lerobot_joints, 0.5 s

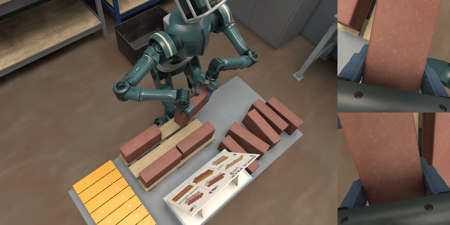R joints 71 77 -64 122 -80 92 -54, 357 -294 289, -4 20 -98, 99 16 -1, 67. L joints 68 1 -69 108 -113 91 17, 332 -144 292, 6 -41 -91, -99 -16 1, 67. Torso joints 395. Base. Camera 842 -859 1536, -37 34 -86, 63 78 4
{"right_j1.pos": 71.2, "right_j2.pos": 76.7, "right_j3.pos": -64.2, "right_j4.pos": 122.0, "right_j5.pos": -80.1, "right_j6.pos": 92.1, "right_j7.pos": -53.9, "right_grip.pos": 61, "left_j1.pos": 68.3, "left_j2.pos": 1.3, "left_j3.pos": -69.3, "left_j4.pos": 107.6, "left_j5.pos": -113.3, "left_j6.pos": 91.2, "left_j7.pos": 16.7, "left_grip.pos": 61, "t1.pos": 394.9, "forward.pos": 0.0, "left.pos": 0.0, "turn_left.pos": 0.0}

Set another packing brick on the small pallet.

{"right_j1.pos": 71.9, "right_j2.pos": 76.9, "right_j3.pos": -63.5, "right_j4.pos": 122.2, "right_j5.pos": -79.1, "right_j6.pos": 92.8, "right_j7.pos": -54.2, "right_grip.pos": 52, "left_j1.pos": 68.7, "left_j2.pos": 1.9, "left_j3.pos": -68.3, "left_j4.pos": 108.8, "left_j5.pos": -113.4, "left_j6.pos": 91.5, "left_j7.pos": 17.8, "left_grip.pos": 52, "t1.pos": 396.1, "forward.pos": -0.8, "left.pos": -15.2, "turn_left.pos": -10.3}
